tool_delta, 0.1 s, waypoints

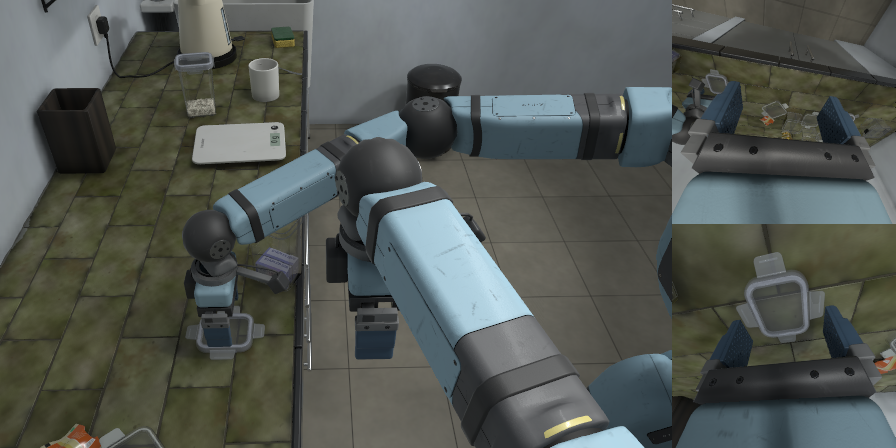R -181 748 661, 0 100 0, 3 0 -100, 89. L 41 489 442, 0 100 0, 3 0 -100, 94. Camera 1600, 0 64 77, 100 -1 0

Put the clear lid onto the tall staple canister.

R500499504500500500500 L500500500
